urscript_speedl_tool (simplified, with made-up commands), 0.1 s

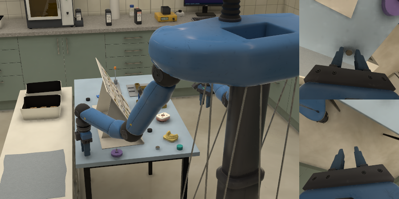R 318 959 1989, 0 100 0, -71 0 71, 33. L -315 1045 1627, 0 100 0, 43 0 -90, 36. Base. Camera 1065, 0 42 91, 100 0 0

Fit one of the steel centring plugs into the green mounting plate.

right: speedl(in_tool([0.000, 0.000, 0.000, 0.00, 0.00, 0.00]), a=5)
right: rq_move(166)
left: speedl(in_tool([0.000, 0.000, 0.000, 0.00, 0.00, 0.00]), a=5)
left: rq_move(255)
set_base([0.000, 0.000, 0.00])
